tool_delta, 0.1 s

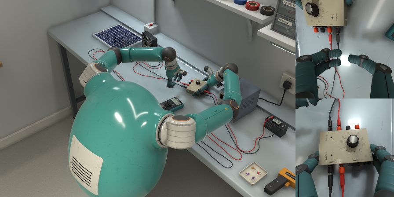R 274 1126 1419, -52 77 38, 57 -3 82, 103, tips 0 -60 146, 12 60 147, -12 61 146. L 138 1097 1427, 19 94 28, -54 34 -77, 13, tips 0 15 130, 12 -14 131, -12 -15 131. Base. Camera 1147, -1 65 76, 100 1 0

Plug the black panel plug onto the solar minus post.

R498498503502500502485t500545496i500459497m500460499 L465534483493502508499t500501500i500500500m500500500 B500500500
